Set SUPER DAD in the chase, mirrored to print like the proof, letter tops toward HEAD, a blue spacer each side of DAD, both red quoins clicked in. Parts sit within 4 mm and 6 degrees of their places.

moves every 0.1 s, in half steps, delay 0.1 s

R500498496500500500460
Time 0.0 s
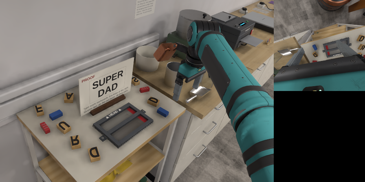C537 R562628421500600500427500432110

R492502495500496500460
R475508492500492500460
R447520488500482500476
R412536480500472500500
R384550474500462500500
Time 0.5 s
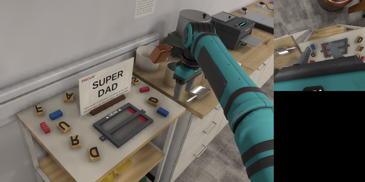C537 R557631420500600500431500428063

R366556469500454500500
R355562468500452502500
R351562466500450502500
R351564466500450502500
R351564466500450502500
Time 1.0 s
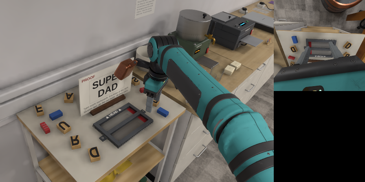C537 R530643415501600500457500410063

R351564466500450502500
R349564466500450502500
R349564466500450502500
R349564466500450502500
R351564466500450502500
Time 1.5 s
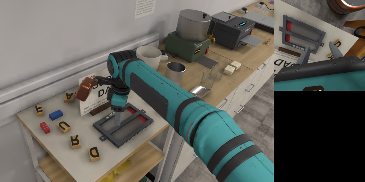C537 R500656409501600500491500400063

R351564468500450502500
R355564468500452502500
R362566470498454502500
R384562474498460502500
R417558482498472502500
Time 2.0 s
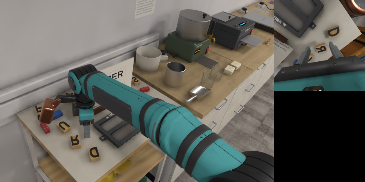C537 R470669403501600500524500403063

R449544490500482502500
R476528494
R490514497
hold
hold
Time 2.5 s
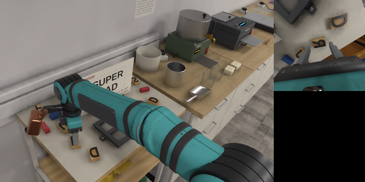C537 R462677402501600500534500406063

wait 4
R504496498
R504494498
hold
hold
hold
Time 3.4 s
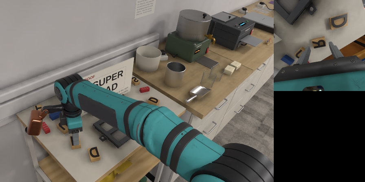C537 R462677402500600500534500406063

R500500498
R500508498
R502518500
R502530500
R502538500
R500534500
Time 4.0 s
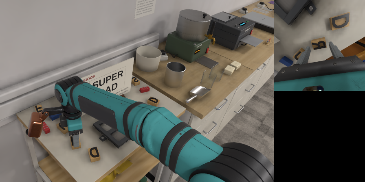C537 R462680402500600500534500406063

R500522500500500502460
R502510500500500502460
R502502498500500500460
R502502498500500500490
R502500498500500500490
R502492498500500500490
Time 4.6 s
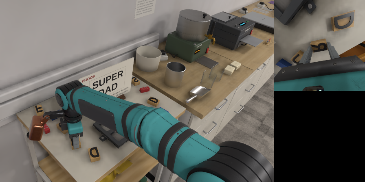C537 R462684402500600500534500406050

R502478498
R504454498500504500500
R512430495500512500500
R533418488500534500500
R557416480500558500500
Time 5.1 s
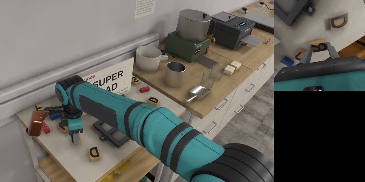C537 R463677402500600500531500405050

R580422472500586500500
R592428474500606500500
R595432481500618500500
R588434492500622500500
R579434505500624498500
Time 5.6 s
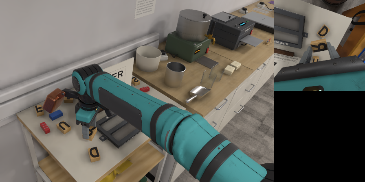C537 R479662397499600500467500406050

R567438515500624498500
R556446530500626498500
R545462541500626498500
R532494556500624498500
R521530569502624498500
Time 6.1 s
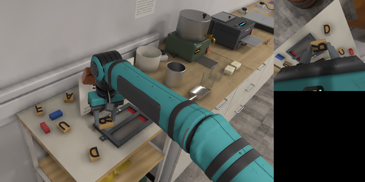C537 R491652402499600499406499466050

R508566584502624498500
R500588592502622498500
R492598593500614500500
R488598587500598500500
R488586565500570500500
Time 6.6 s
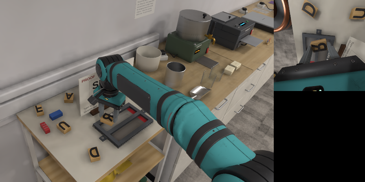C537 R492666419500600500412500547050

R491572541502542500500
R495550518502520500500
R500530504
R500514500
hold
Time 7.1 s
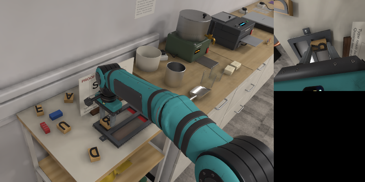C537 R491679426500600500427500568050

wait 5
R500496498
hold
hold
R498498496
R498500494
R498502494
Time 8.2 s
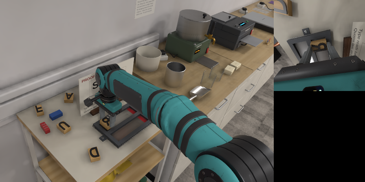C537 R490679426500600500427500568050

R498506494
R498510496
R498512496
R498514496
R498512496
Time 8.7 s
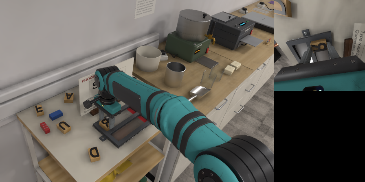C537 R490681426500600500427500568050

R500508496
hold
hold
R500500496500502500510
R500500496500502500508
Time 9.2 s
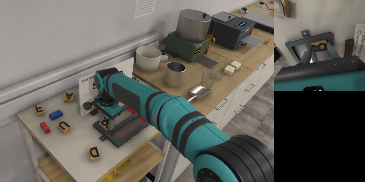C537 R490683425500600500427500568051

R500498498
R500488498
R500478498
R500456500
R500432504
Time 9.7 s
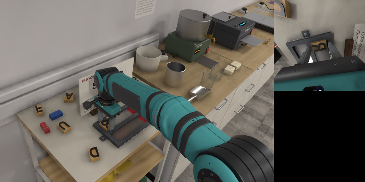C537 R489681425500600500427500569058

R501404516502504500500
R500380530502508500506
R501362544502512500500
R500352556500514500500
R500348562500514500500
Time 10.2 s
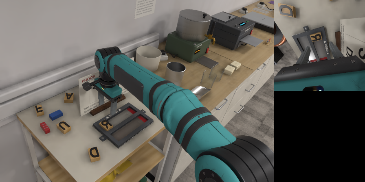C537 R489660431500600501430499572064

R500348564500516502500
R501358572502518502500
R502376584502520502500
R502410608502526500500
R501446632502532500500
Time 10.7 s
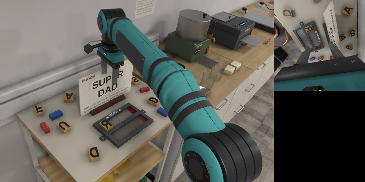C537 R490632445499600502440498580064

R500476650504536502500
R501492660504540502500
R501502662504540502500
R501514658504540502500
R500540644504536500500
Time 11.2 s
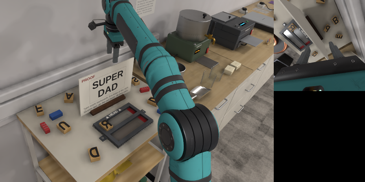C537 R490628476499600504462496592064

R501570626504530500500
R500602608504526500500
R501624596504524500500
R500636588504522500500
R500640584504520500500
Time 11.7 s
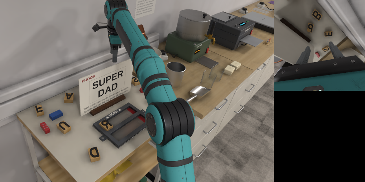C537 R490645500500600506481494598064

R499638578504520500500
R501632570502518500500
R500610554502514500500
R501586536
R501554518502506500500
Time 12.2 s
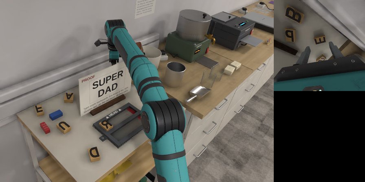C537 R490672515501600507494493600064

R500530506
hold
hold
hold
hold
R500506494500496500500
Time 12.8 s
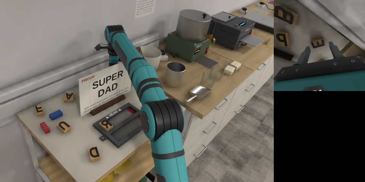C537 R490677517501600508495492600064

R499516492500492502500
R499530492
R500536494500494500500
R500532496
R500520496500498500460
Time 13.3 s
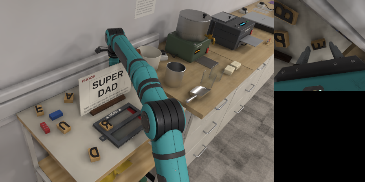C537 R490681516501600508492492599064

R500508498502498500460
R500500498502500500460
R500498498500500500490
R500498498500500500490
R500488498500500500490
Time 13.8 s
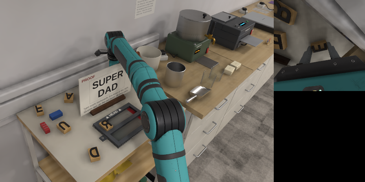C537 R490684516501600508491492599050

R502474496
R502446494
R501418488502498500500
R502388472502492500500
R503370452502488500500
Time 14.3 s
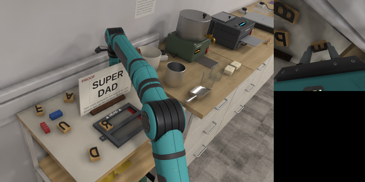C537 R490678516501600508491492599050

R505354431502484502500
R508350417504480502500
R510348409504478502500
R509348405504478502500
R507352403504476502500
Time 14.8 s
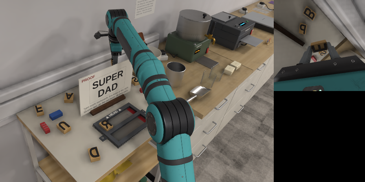C537 R491651503499599510480490597050

R509360397504476502500
R510384383506472502500
R511412367506468502500
R512446351506464502500
R513480341506462504500
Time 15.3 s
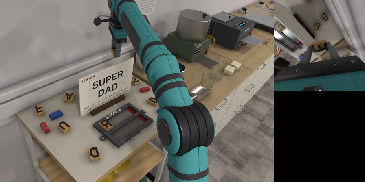C537 R493625482496599513463486592050

R513520345506462504500
R512558357506466504500
R510596381504470504500
R509626399502476502500
R508644415502480502500
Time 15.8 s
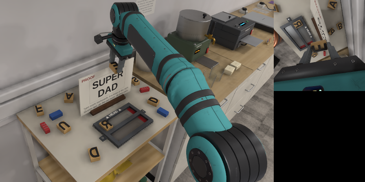C537 R495630453490598516441481579050

R509652421502482502500
R507652425504482502500
R507650431502484502500
R504632444502486502500
R503610458
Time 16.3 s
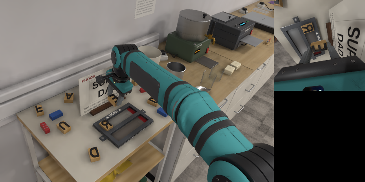C537 R496661438487598516431479570050

R502574474
R503542486
R502518494500498500500
hold
hold
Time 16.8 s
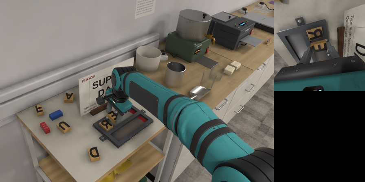C537 R496676432485598516429479567050

hold
hold
R500500498
R500504496502500500500
R498508494
R496510494502500498500
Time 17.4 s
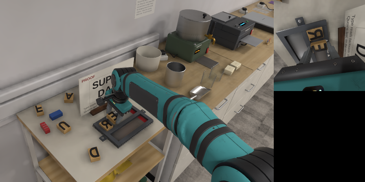C537 R496677432485598516428479567050

R496512494
R496512494
R498510496
R500508496
R504504494
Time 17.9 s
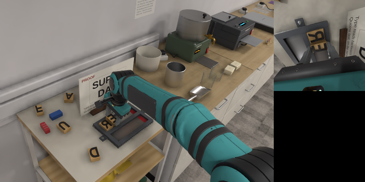C537 R495680432486598516428479566050

R506502494498500498500
R504500496495500492500
R502502498491500489500
R500506498487500485500
R500508498487500487500
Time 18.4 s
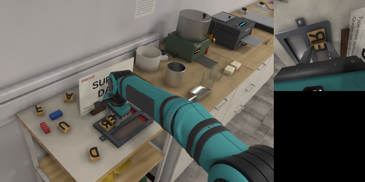C537 R496681431490599514428483567050

R498510496489500489500
R498508496491500491500
hold
hold
hold
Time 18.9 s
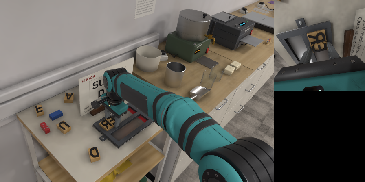C537 R495683431497600507427493568050

hold
R500498498500500500510
R500498498500500500508
hold
hold
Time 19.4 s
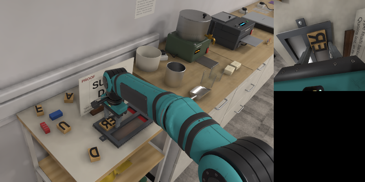C537 R495683431497600507427493567058

R500494498
R500484498
R500464498
R500440500
R499412508
R495386518
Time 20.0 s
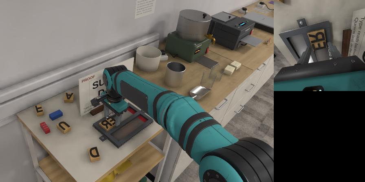C537 R495679431497600507427493568058

R492366529500500500505
R489352537
R487346543
R485344547
R484352555
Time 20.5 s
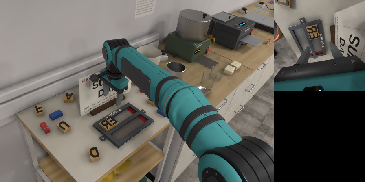C537 R493653437497600507427493567063

R481364566
R474390588
R468420613500496500500
R461452631500486498500
R460478641500472494500
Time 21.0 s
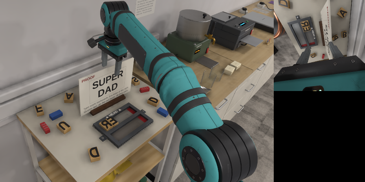C537 R489627452497600507426493567063

R461510637499462492500
R464550621499456492500
R472590594499458492500
R479622568500466494500
R485642547502476496500
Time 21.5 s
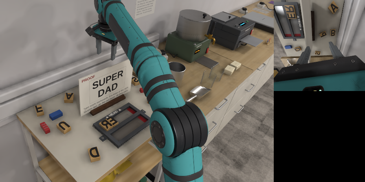C537 R482631478500600505412497548063

R490654533502482498500
R492656523502488498500
R495652516502490498500
R495634510
R496606506500496500500
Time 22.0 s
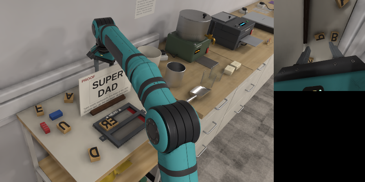C537 R480661486502600506407500536063

R498570502
R500538500500498500500
R500516498
hold
hold
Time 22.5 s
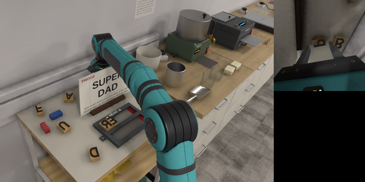C537 R480677487502600506406500534063

hold
R500506498
R502518498
R502530498
R502538498502500500500
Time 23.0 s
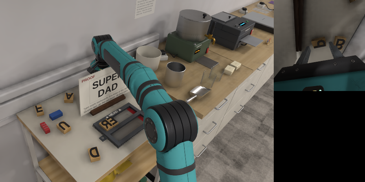C537 R480679487502600506406500534063

R500532498
R500520496502500500460
R500508498500500500460
R500502496500500500460
R500500498500500500490
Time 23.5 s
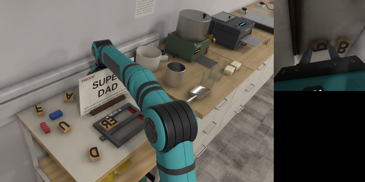C537 R480684487502600506406500534050

R500500498500500500490
R500492498500500500490
R500478498
R500450496
R502420496
R501390492
R503368490
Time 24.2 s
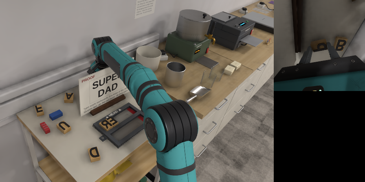C537 R480678487502600506406500534050

R505350484500502500500
R509340479500504500500
R512336471500508500500
R517336461500508500500
R522344448500512500500
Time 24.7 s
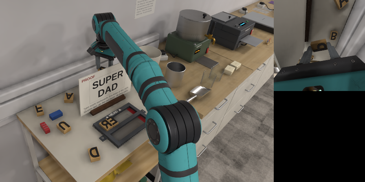C537 R481650485502600506406499535050

R528358436500514500500
R538392411500520500500
R548432390498526498500
R555472374500530500500
R557510372500530500500
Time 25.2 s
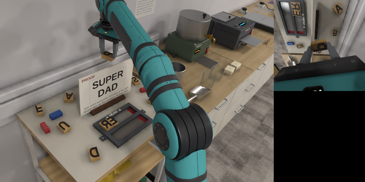C537 R487624471502600506411499546050

R550556386500526500500
R541596405500522498500
R533628424498518498500
R527644434498514500500
R524650442500512500500
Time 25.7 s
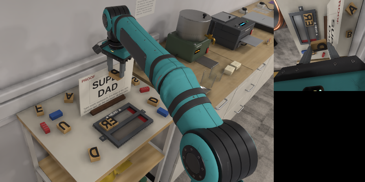C537 R496636450504600505421500561050

R522652448500512500500
R521646454502510500500
R517636461500508500500
R512612471
R507588483500504500500
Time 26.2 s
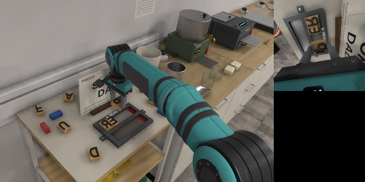C537 R500666440504600505426500567050

R503556492
R502530496
hold
hold
hold
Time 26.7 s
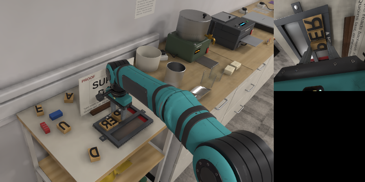C537 R501679438504600505427500568050

R500498498
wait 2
R500498496
R498500494
R498502494
R498506494
R498510496
